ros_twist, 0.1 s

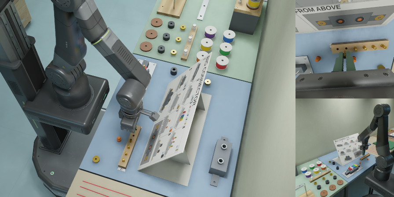R 368 -117 73, 0 0 -100, -1 -100 0, 6. Base. Camera 604 -683 1188, -17 53 -83, 95 30 0

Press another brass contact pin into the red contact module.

twist: {linear: {x: -0.048, y: 0.204, z: 0.051}, angular: {x: 0.00, y: 0.00, z: 0.00}}
gripper: {position: 0.000}
cmd_vel: {linear: {x: 0.000, y: 0.000}, angular: {z: 0.00}}
